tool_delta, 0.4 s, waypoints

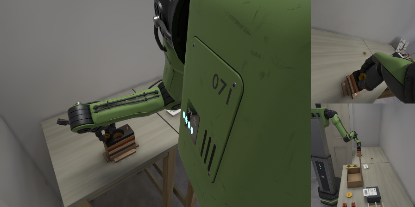R -205 561 506, 0 100 1, 26 -1 96, 22, tips 13 30 124, 24 66 125, 7 67 125, -10 43 55. Base. Camera 686, -1 62 78, 100 2 0

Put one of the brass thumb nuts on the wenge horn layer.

R499503501501499488515t501491500i500506500m500504500r500499505 B500500500
